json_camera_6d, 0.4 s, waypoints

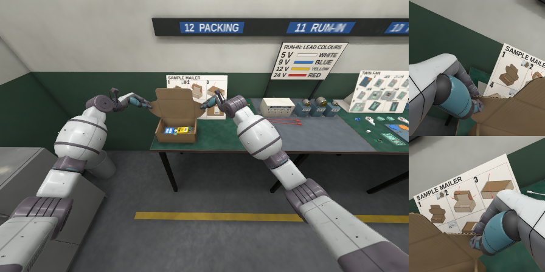R -3 -180 817, -77 20 61, 35 -67 66, 0, tips 22 47 153, 27 64 155, 9 54 84. L -335 -185 826, 77 21 60, 33 67 -66, 0, tips 21 -49 153, 25 -66 155, 9 -54 82. Base. Head 0 46. Camera 646, 0 -70 -72
{"right": {"position": [-0.003, -0.180, 0.817], "rotation": [-0.540, -0.714, -0.446, 0.345, -0.671, 0.656], "gripper": 0.000, "thumb": [0.022, 0.047, 0.153], "index": [0.027, 0.064, 0.155], "middle": [0.009, 0.054, 0.084]}, "left": {"position": [-0.335, -0.185, 0.826], "rotation": [0.544, -0.709, -0.447, 0.330, 0.672, -0.663], "gripper": 0.000, "thumb": [0.021, -0.049, 0.153], "index": [0.025, -0.066, 0.155], "middle": [0.009, -0.054, 0.082]}, "base": [0.000, 0.000, 0.000], "head": [0.002, 0.802]}

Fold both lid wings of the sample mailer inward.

{"right": {"position": [-0.011, -0.169, 0.806], "rotation": [-0.462, -0.818, -0.343, 0.604, -0.574, 0.553], "gripper": 0.000, "thumb": [0.023, 0.065, 0.147], "index": [0.028, 0.048, 0.149], "middle": [0.009, 0.054, 0.080]}, "left": {"position": [-0.329, -0.174, 0.816], "rotation": [0.464, -0.817, -0.343, 0.589, 0.574, -0.569], "gripper": 0.000, "thumb": [0.024, -0.066, 0.148], "index": [0.028, -0.049, 0.149], "middle": [0.009, -0.055, 0.079]}, "base": [0.000, 0.000, 0.000], "head": [0.003, 0.803]}
